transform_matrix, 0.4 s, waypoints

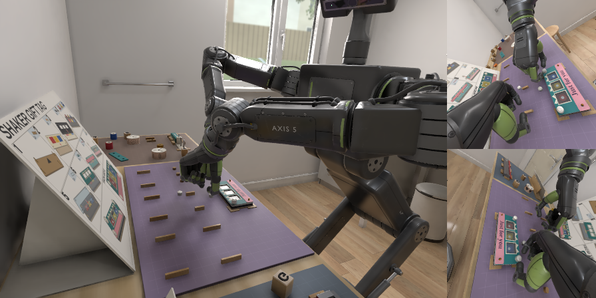R 417 -60 25, 1 -1 -100, 50 87 0, 9, tips 18 30 106, 17 65 108, 6 44 72, -10 41 63, -21 39 57. L 488 48 59, 0 0 -100, -25 97 0, 9, tips 18 -30 106, 18 -64 108, 7 -43 74, -10 -40 66, -21 -39 60. Base. Camera 683 568 345, -40 -86 -31, -91 40 5
right matrix: -0.865 0.501 0.008 0.417 0.501 0.865 -0.006 -0.060 -0.010 -0.001 -1.000 0.025; gripper: 0.009; thumb: 0.018 0.030 0.106; index: 0.017 0.065 0.108; middle: 0.006 0.044 0.072; ring: -0.010 0.041 0.063; little: -0.021 0.039 0.057
left matrix: -0.969 -0.246 0.001 0.488 -0.246 0.969 0.003 0.048 -0.002 0.003 -1.000 0.059; gripper: 0.009; thumb: 0.018 -0.030 0.106; index: 0.018 -0.064 0.108; middle: 0.007 -0.043 0.074; ring: -0.010 -0.040 0.066; little: -0.021 -0.039 0.060
base: 0.000 0.000 0.000

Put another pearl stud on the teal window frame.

right matrix: -0.865 0.501 0.008 0.418 0.501 0.865 -0.006 -0.059 -0.010 -0.001 -1.000 0.034; gripper: 0.010; index: 0.017 0.064 0.108; middle: 0.007 0.044 0.074; ring: -0.010 0.040 0.066; little: -0.021 0.039 0.060
left matrix: -0.969 -0.246 0.001 0.488 -0.246 0.969 0.004 0.048 -0.002 0.003 -1.000 0.059; gripper: 0.008; middle: 0.006 -0.044 0.074; ring: -0.010 -0.041 0.065
